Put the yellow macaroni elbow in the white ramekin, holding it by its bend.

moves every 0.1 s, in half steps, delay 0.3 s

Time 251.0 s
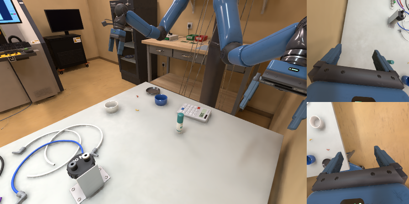C532 R438556487474594476429499571094e511537544 L567555323452577458428493569094e588542421

hold
L494500508501504498500
L483502517503508497500
L463506534505516497500
L444508555508526494500
L432510566508532494500
L426512573509534495493
L423514576509534495500
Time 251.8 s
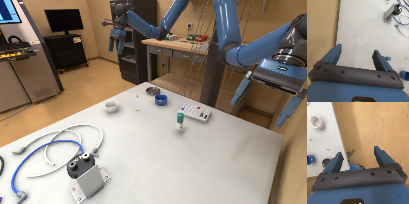C532 R438556487474594476429498571094e511537544 L561556329450579465435492576094e587543421

L422514578508536496490
L422514578507536501500
L422518578506536502488
L422520578506536502500
L422522581505534504488
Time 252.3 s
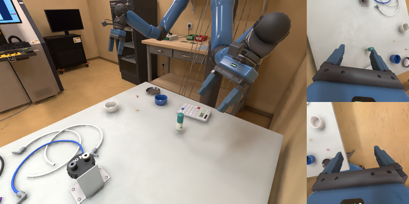C532 R438556487474594476429498571094e511537544 L540560350446584488462489592077e579547427

L422522578503532505500
L423526576503532505490
L424530575502530507500
L424532575498528509494
L426536573498528509500
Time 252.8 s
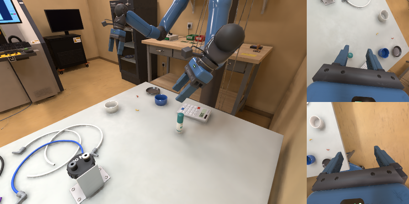C532 R438556487474594476429498571094e511537544 L519566371444582509494485599046e572551435

L427540569496526507500
L429546566494524508500
L430552562491522508500
L437558554489518507500
L443564546488514505500
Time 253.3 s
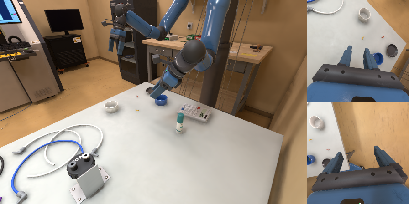C532 R438556487474594476429498571094e511537544 L498576391443579523521487597037e567554444

L453560534491512505500
L464554524493510505500
L477542512495504503500
L488526505496502502500
L496512502
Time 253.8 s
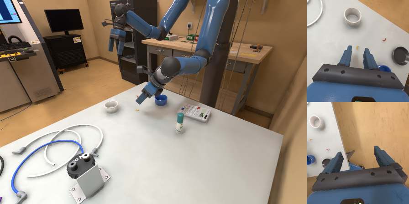C532 R438556487474594476429499571094e511537544 L482592404442578525537497593037e565556452

R502498501
hold
L500498500
L500498500500500500480
L496504502
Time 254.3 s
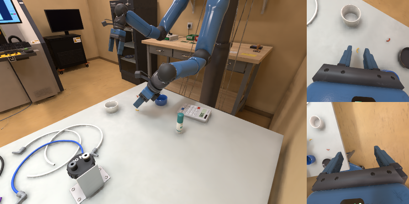C532 R438556487474594476429499571094e511537544 L479598406442578524538500592037e564556453

L492514504500498500500
L488524505
L486532507
L488530505500498500500
L491524505
L492516504
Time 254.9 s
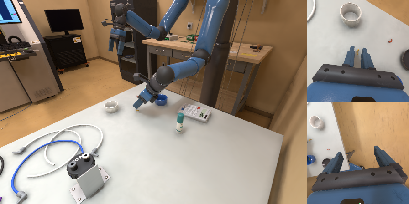C532 R438556487474594476429499571094e511537544 L477602407442578524538500593017e563556453

L496508502
L499504502
hold
hold
L500498500500500500489
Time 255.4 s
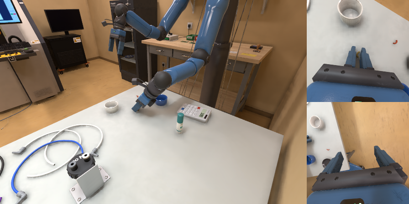C532 R438556487474594476429499571094e511537544 L475607407442578523537500593017e562556453

hold
hold
hold
hold
hold
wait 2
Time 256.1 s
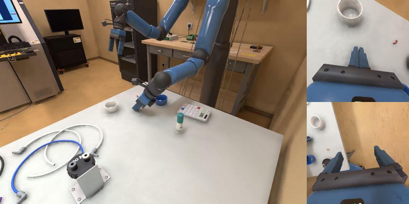C532 R438556487474594476429499571094e511537544 L475607408442578523537500593004e562556453

L500494500
L500484500
L498472499500496497500
L494460500501492496500
L477452502500486494500
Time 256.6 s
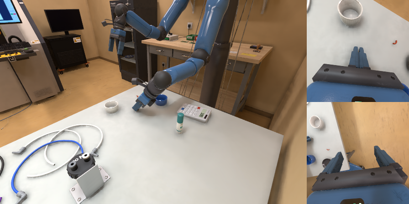C532 R438556487474594476429499571094e511537544 L475606408442578523537500593004e562556453

L460452501498480490500
L443466502499476489500
L432484500498472490500
L426496501498470490500
L426498504498472490500
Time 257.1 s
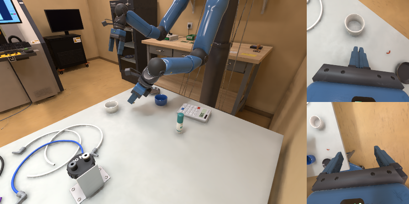C532 R438556487474594476429498571094e511537544 L468595408444582515525498597004e560555453

L432500503498476493500
L441502502498480496500
L458504504498488499500
L477506502497494500500
L492504501
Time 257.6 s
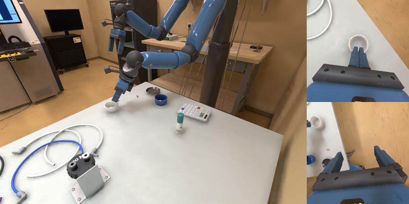C532 R438556487474594476429499571094e511537544 L449594408449586501499499600004e547550451

L497500500500500500500
hold
hold
L500508500
L500518500
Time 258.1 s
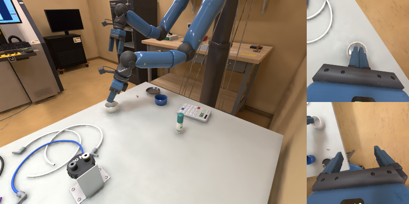C532 R438556487474594476429499571094e511537544 L444595408450587498495500600004e542548451

L497528500
L497534500
L497532500
L497526500
L497518500
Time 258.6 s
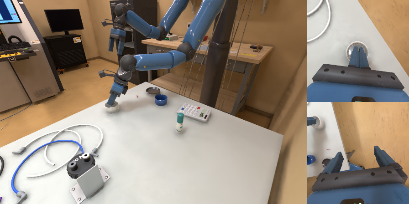C532 R438556487474594476429499571094e511537544 L443600408450587498495500600004e541548451

L497510500
hold
hold
hold
L503500500500500500508
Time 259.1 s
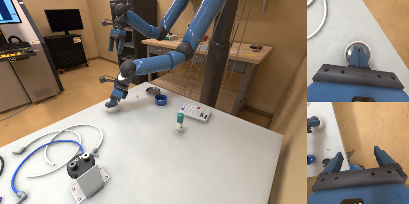C532 R438556487474594476429499571094e511537544 L442606408450587498495500600004e540547450

hold
hold
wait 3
L500494500
L502486501
L504474501
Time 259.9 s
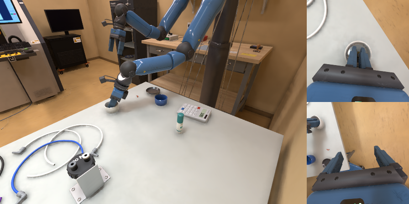C532 R438556487474594476429499571094e511537544 L443606408450587498495500600012e541547450

L506458500
L510442501
L517430501
L524426502500500500540
L527424502500500500540
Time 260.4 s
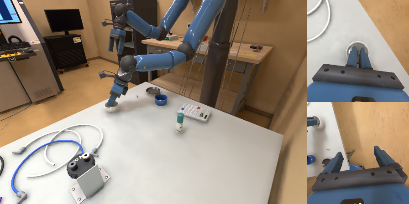C532 R438556487474594476429499571094e511537544 L444598408450586498495500600012e541548451

L523434501501500498540
L516456500501500498540
L507478501500500500540
L504492501500500500540
L502498501500500500540
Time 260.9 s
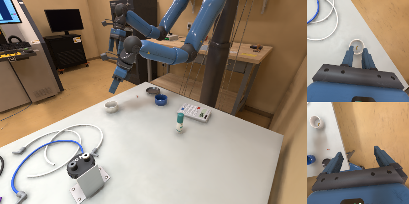C532 R438556487474594476429499571094e511537544 L450579409450587497495500600035e544549452

L500500500500500500533
hold
hold
hold
hold
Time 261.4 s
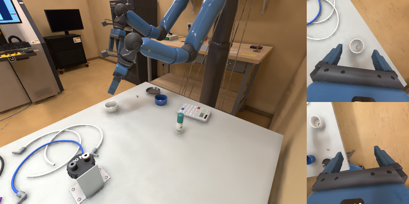C532 R438556487474594476429499571094e511537544 L450578409450586497495500600094e545549452

hold
hold
hold
hold
hold
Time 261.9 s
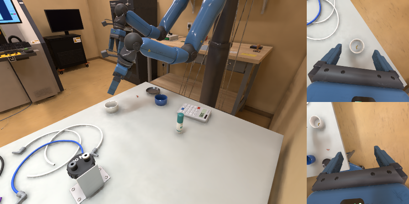C532 R438556487474594476429499571094e511537544 L450578409450586497495500600094e545549451

hold
hold
hold
hold
hold
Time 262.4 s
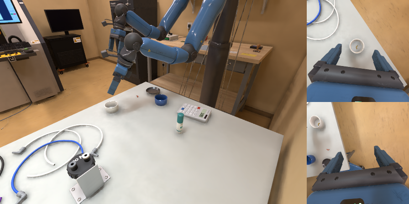C532 R438556487474594476429499571094e511537544 L450578409450586497495500600094e545549451

done
